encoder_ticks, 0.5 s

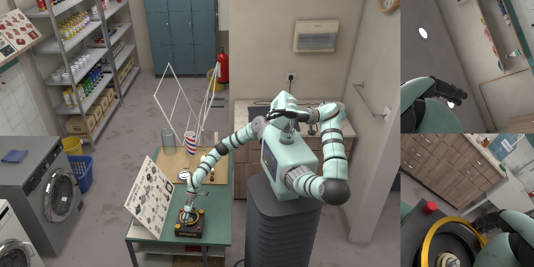R joints 40 31 -55 80 70 -50 3, 485 -62 950, 4 3 -100, 57 82 5, 81, tips 13 -19 98, 18 96 100, 3 96 102. L joints 160 93 -54 125 138 -132 52, 156 257 1711, 81 54 -21, -58 69 -44, 81, tips 13 10 103, 18 -89 104, 3 -90 105. Torso joints 444. Base. Camera 548 1127 2340, -11 -81 -57, -98 17 -6
2507,2399,1422,2961,2842,1477,2081,81,13,-19,98,18,96,100,3,96,102,3865,3102,1432,3475,3618,541,2642,81,13,10,103,18,-89,104,3,-90,105,444,0,0,2048

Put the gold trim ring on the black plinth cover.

2499,2388,1418,2936,2838,1501,2054,81,13,-13,100,17,88,103,4,90,103,3865,3102,1432,3475,3618,541,2642,81,13,10,103,18,-89,104,3,-90,105,444,0,0,2048
